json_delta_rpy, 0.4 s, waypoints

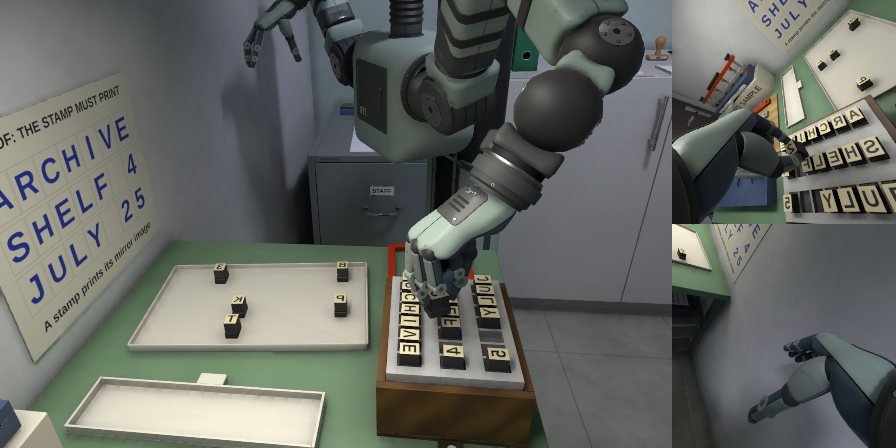R 283 -139 251, 0 0 -100, 100 0 0, 81, tips 13 -10 103, 18 89 104, 3 90 105, -11 90 102. L 317 562 127, 0 1 -100, -100 8 0, 7, tips 13 -26 104, 14 -52 105, 5 -38 53, -9 -36 47. Base. Camera 547 906 425, -30 -83 -47, -93 37 -5

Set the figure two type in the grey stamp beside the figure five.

{"right": {"rotation": {"roll": 0.0, "pitch": 0.2, "yaw": 0.1}}, "left": {"position": {"x": -32.6, "y": 42.9, "z": -2.0}, "rotation": {"roll": 0.2, "pitch": 0.0, "yaw": -22.3}, "grip": 0.00, "thumb": {"thumb_x": 0.9, "thumb_y": -9.6, "thumb_z": -2.8}, "index": {"index_x": 1.3, "index_y": 9.9, "index_z": -3.1}, "middle": {"middle_x": -0.1, "middle_y": 1.0, "middle_z": 1.6}, "ring": {"ring_x": 0.0, "ring_y": 0.4, "ring_z": 0.3}}, "base": {"forward": -0.6, "left": 0.0, "turn_left": 0.0}}
